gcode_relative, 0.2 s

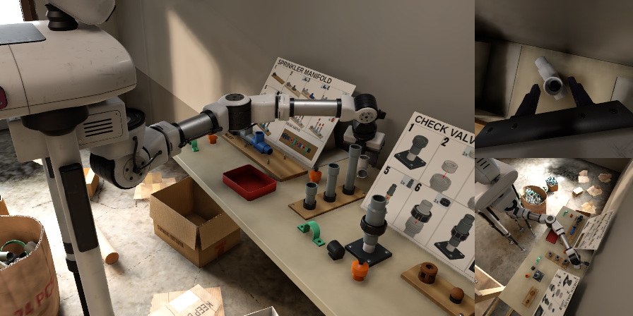R 982 -73 56, 37 18 -91, 42 -91 0, 57. Base. Camera 38 -832 664, 47 75 -47, 85 -52 1

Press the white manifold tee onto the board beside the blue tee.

G91 G1 X2.1 Y0.6 Z-4.9
